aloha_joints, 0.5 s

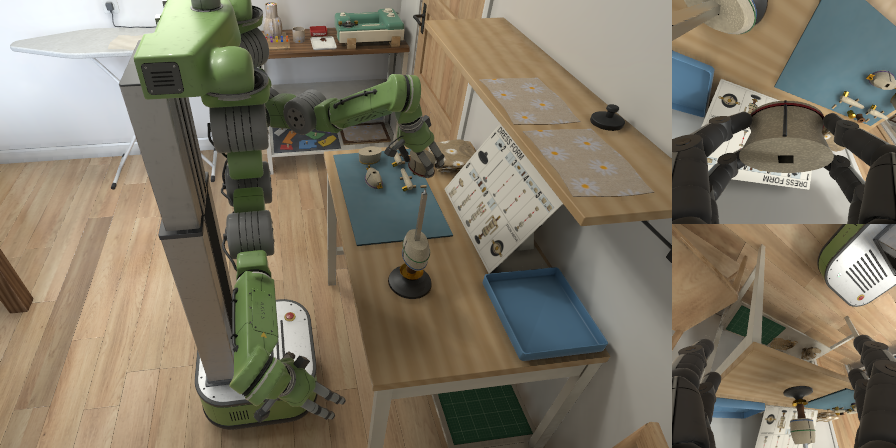R joints 89 -5 82 13 147 143 -91, 178 -568 121, 36 37 -86, -64 76 6, 126, tips 18 -74 147, 18 74 147, -18 74 147, -18 -74 147. L joints -44 20 74 29 34 -149 28, 533 -97 345, 37 22 -90, -44 90 3, 66, tips 19 44 147, 18 -38 147, -18 -36 146, -18 37 146. Torso joints 764. Base. Camera 154 -1090 1049, 11 74 -67, 99 -14 1
[-0.767, 0.344, 1.289, 0.510, 0.594, -2.593, 0.484, 0.52, 0.019, 0.044, 0.147, 0.018, -0.038, 0.147, -0.018, -0.036, 0.146, -0.018, 0.037, 0.146, 1.557, -0.094, 1.430, 0.221, 2.557, 2.500, -1.584, 1.00, 0.018, -0.074, 0.147, 0.018, 0.074, 0.147, -0.018, 0.074, 0.147, -0.018, -0.074, 0.147, 0.764, 0.000, 0.000, 0.000]

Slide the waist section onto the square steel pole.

[-0.881, 0.564, 1.156, 0.502, 0.669, -2.510, 0.134, 0.41, 0.019, 0.038, 0.147, 0.018, -0.026, 0.144, -0.018, -0.029, 0.145, -0.018, 0.028, 0.145, 1.557, -0.095, 1.431, 0.221, 2.557, 2.501, -1.584, 1.00, 0.018, -0.074, 0.147, 0.018, 0.074, 0.147, -0.018, 0.074, 0.147, -0.018, -0.074, 0.147, 0.763, 0.000, 0.000, 0.000]
